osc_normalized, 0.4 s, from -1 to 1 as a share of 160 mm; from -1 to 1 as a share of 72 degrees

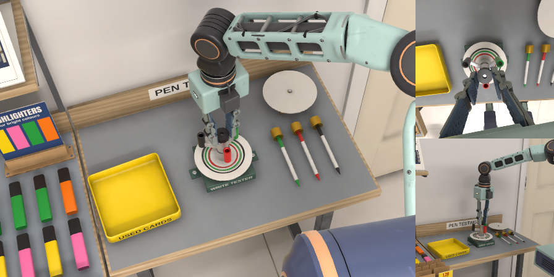R 543 170 132, 0 0 -100, 27 -96 0, 29. Base. Camera -150 302 1159, 55 -8 -83, -23 -97 -6

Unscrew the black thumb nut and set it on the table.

[0.000, 0.000, 0.000, -0.001, -0.002, 0.622, 0.74, 0.000, 0.000, 0.000]
